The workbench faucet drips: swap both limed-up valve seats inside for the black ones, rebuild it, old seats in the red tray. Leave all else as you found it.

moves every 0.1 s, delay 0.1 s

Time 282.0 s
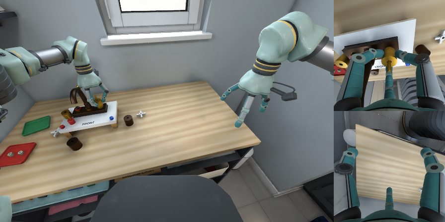C544 R572577333500600500400500498142t500418647i571541647m429541647e625537292 L415597368502599488584505554031t500523646i521489646m480488646e399534306

L500499498501564492500
L500499499501566492500t500495498i492504497m508505497
L501498499500531496500t500498499i497501499m503501499
L500498498500488501500t500501500i501500500m500499500
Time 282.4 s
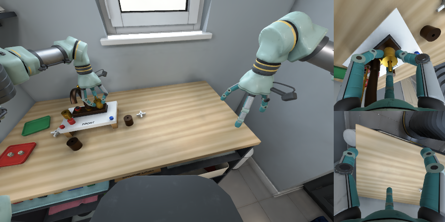C544 R572577333500600500400500498142t500418647i571541647m429541647e625537292 L415597368501599488600498496032t500524646i520488646m479489646e400533306

L500498498499452506500t500502500i502499500m499498500
L500499498499436508500t500501500i499500500m501501500
L500499498499448506500t500496499i494503498m506504498
L501499498500472503500t500491498i489506496m511507496
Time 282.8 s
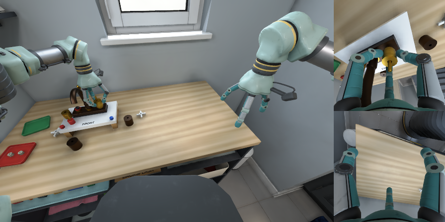C544 R572577333500600500400500498142t500418647i571541647m429541647e625537292 L415597368501599488589504546034t500525646i521488646m479487646e400533306

L500499498501509499500t500491497i488506495m512508495
L500498499501540495500m510507495
L500498499501561493500i489505496
L501498499501564492500t500495498i492504497m508505497
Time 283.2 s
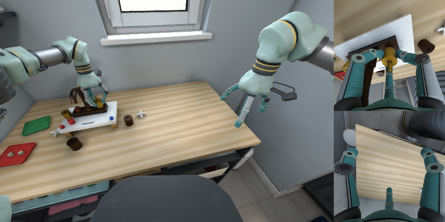C544 R572577333500600500400500498142t500418647i571541647m429541647e625537292 L415597368502599488597502526031t500524646i520489646m479488646e399533306

L501498498501530496500t500498499i498501499m503501499
L501498498500488501500t500501500i501500500m500499500
L500499498499452506500t500502500i502499500m499499500
L500499498499437508500t500500501i499500500m501501500
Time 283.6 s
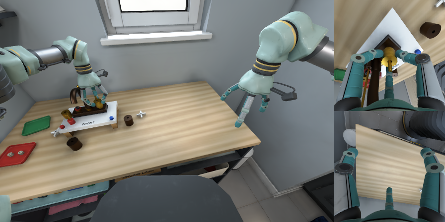C544 R572577333500600500400500498142t500418647i571541647m429541647e625537292 L415597368502599488599500514034t500525646i522488646m479487646e399533306

L500499498499448507500t500496499i494503498m506504498
L500499498500472503500t500491497i489506496m511507495
L500499498500508499500t500491496i488506495m512508494
L500499498501540495500t500492497i489505496m510508495
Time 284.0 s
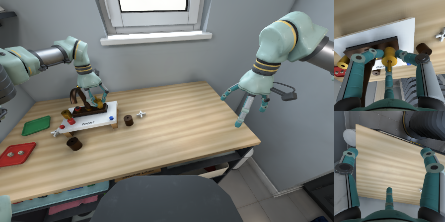C544 R572577333500600500400500498142t500418647i571541647m429541647e625537292 L415597368502599488586505551031t500524646i521489646m480487646e399533306

L501498499501561493500
L501498498501564492500t500494498i493504497m508505497
L501498498500531496500t500498499i498502499m503501499
L500499498500488501500t500501500i501501500m500498500
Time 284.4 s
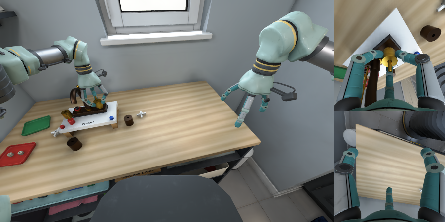C544 R572577333500600500400500498142t500418647i571541647m429541647e625537292 L415597368501599488600498497032t500524646i520487646m479489646e400533306

L500499498499452506500t500502500i502500500m499498500
L500499498499436508500t500500501i500501500m501501500
L500499498499448506500t500496499i495503499m506504498
L500499499500472503500t500492497i490506496m511507496
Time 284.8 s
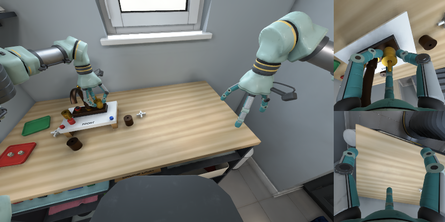C544 R572577333500600500400500498142t500418647i571541647m429541647e625537292 L415597368501599488592504539034t500525646i522488646m479488646e399533306

L500499499500508499500t500491496i489506495m511507495
L500499499501540495500t500493497i490505496m509506496
L500498499501561493500
L500498498501565492500t500495498i493504497m508504497
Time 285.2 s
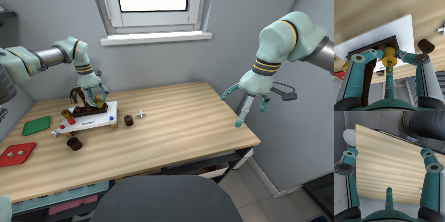C544 R572577333500600500400500498142t500418647i571541647m429541647e625537292 L415597368502599488594503534030t500523646i520488645m480489646e400533306

L500498498501531496500t500498499i498502499m503501499
L501498498500488501500t500501500i501500500m500499500
L501499498500451506500t500502500i502499500m499498500e501508503
L500499498499436508500t500500501i500500501m501500500
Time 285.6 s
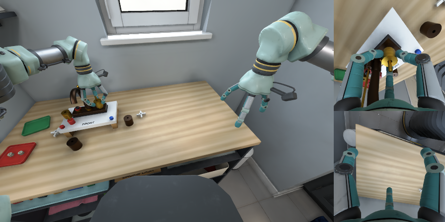C544 R572577333500600500400500498142t500418647i571541647m429541647e625537292 L415597368502599488600499506033t500525646i521488646m479488646e400533306

L500499498499448506500t500496499i495503499m506504498
L500499499500472503500t500492498i490505497m510507496
L500499499500509499500t500492496i489506495m511507495
L500499499501540495500t500493497i490504496m510507496
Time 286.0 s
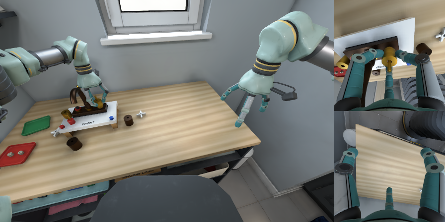C544 R572577333500600500400500498142t500418647i571541647m429541647e625537292 L415597368502599488586505551031t500523646i520489646m480488646e399534306

L500498499501561493500t500494498i492504497m509506497
L501498498501564492500t500496499i495503498m507504498
L501498498501531496500t500498499i498502499m503501499
L501499498500488501500t500500499i501500500m500499500
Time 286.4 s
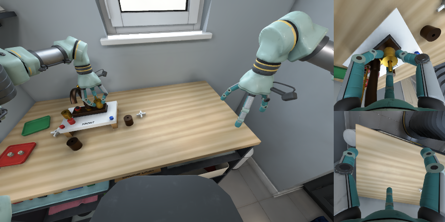C544 R572577333500600500400500498142t500418647i571541647m429541647e625537292 L415597368501599488600498497031t500524646i520488646m479489646e399533306

L500499498499452506500t500502500i502499500m498498500
L500499498499436508500t500500501i500501500m502501499
L500499499499448506500t500496499i494503498m507504497
L500499499500472503500t500492497i489506496m512507495
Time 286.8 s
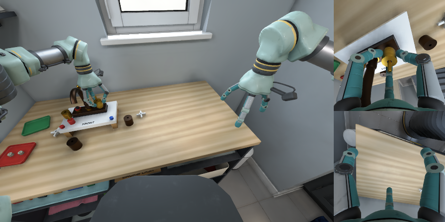C544 R572577333500600500400500498142t500418647i571541647m429541647e625537292 L415597368501599488589504546033t500524646i521488646m479487646e399534306

L500499498500508499500t500492497i489506496m512508495
L500499498501540495500
L500498499501561493500
L501498499501565492500t500494498i493504497m508505497
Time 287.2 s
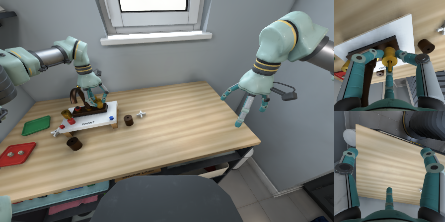C544 R572577333500600500400500498142t500418647i571541647m429541647e625537292 L415597368502599488597501526030t500524646i520489646m480489646e399534306

L501498499501531496500t500498499i498501499m503501499
L501499498500488501500t500501500i501500500m500499500
L501499498500451506500t500502500i502499500m499499500
L500499498499436508500t500500501i499500500m501501500
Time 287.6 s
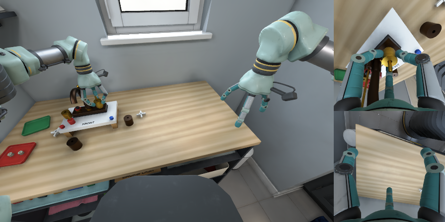C544 R572577333500600500400500498142t500418647i571541647m429541647e625537292 L415597368502599488599500514034t500525646i522488646m479487646e399533306

L500499498499448506500t500496499i494502499m506504498
Lt500492498i490505497m510507496
Lt500491496i488506495m512508494
Lt500494497i491504496m509507496
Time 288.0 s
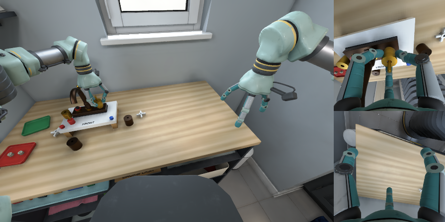C544 R572577333500600500400500498142t500418647i571541647m429541647e625537292 L415597368502599488584505554031t500523646i521489646m480487646e399534306

Lt500495498i492503497m507505497
Lt500496499i493502498m506505498
Lt500495498i492503497m507506497
hold
L500499499500504500500t500496498i493502497m506505497
L500499499501522498500t500496499i493502498
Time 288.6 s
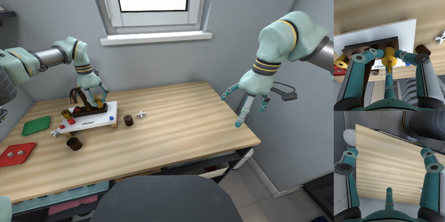C544 R572577333500600500400500498142t500418647i571541647m429541647e625537292 L415597368502599488583505556031t500524646i521489646m480488646e399534306

L500499499501544495500
L500498498501562492500t500494498i492504497m508505496
L500499498501565492500t500496499i495503498m507504498
L501498498500531496500t500499499i498501499m502501499
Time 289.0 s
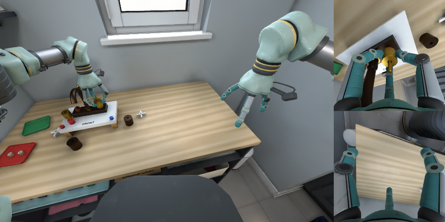C544 R572577333500600500400500498142t500418647i571541647m429541647e625537292 L415597368502599488600499508031t500524646i520488646m479489646e399533306

L501498498500488501500t500501500i501499500m499499500
L501499498499452506500t500502500i502499500m498498500
L500499498499436508500t500499500i499501500m502501500
L500499498499448506500t500496499i494503498m507504498
